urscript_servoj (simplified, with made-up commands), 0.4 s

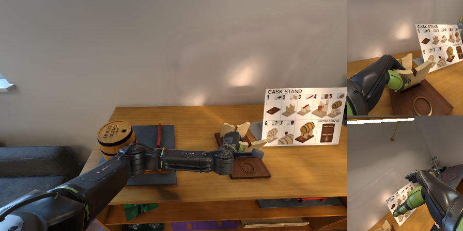R joints 12 42 82 121 89 -89 48, 283 -500 432, 78 60 -16, 61 -68 42, 96, tips 15 -12 123, 21 106 124, 4 106 125, -13 107 122, -28 104 102. L joints 56 7 -79 90 -8 -63 114, 563 -141 102, 43 -56 -71, -90 -24 -37, 9, tips 14 -32 125, 17 -56 126, 4 -56 125, -13 -52 122, -28 -51 109. Torso joints 435. Base. Head 18 38. Camera 104 24 576, 74 25 -62, 32 -95 0
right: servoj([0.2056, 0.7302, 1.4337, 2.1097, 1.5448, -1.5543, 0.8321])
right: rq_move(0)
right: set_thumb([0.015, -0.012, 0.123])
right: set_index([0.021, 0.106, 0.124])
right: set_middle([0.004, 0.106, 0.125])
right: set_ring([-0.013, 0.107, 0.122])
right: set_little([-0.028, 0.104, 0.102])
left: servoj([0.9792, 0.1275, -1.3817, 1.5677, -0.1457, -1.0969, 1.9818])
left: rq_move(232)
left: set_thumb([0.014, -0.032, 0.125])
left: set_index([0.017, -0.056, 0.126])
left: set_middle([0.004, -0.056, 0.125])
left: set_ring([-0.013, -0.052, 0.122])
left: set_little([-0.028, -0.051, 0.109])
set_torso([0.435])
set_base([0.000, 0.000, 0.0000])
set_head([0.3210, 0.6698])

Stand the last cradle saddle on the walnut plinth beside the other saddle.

left: servoj([0.9417, 0.1463, -1.3932, 1.5681, -0.2422, -1.0271, 2.0301])
left: rq_move(255)
left: set_thumb([0.018, -0.055, 0.117])
left: set_index([0.020, -0.036, 0.118])
left: set_middle([0.004, -0.054, 0.124])
left: set_ring([-0.013, -0.051, 0.122])
set_head([0.3199, 0.6696])
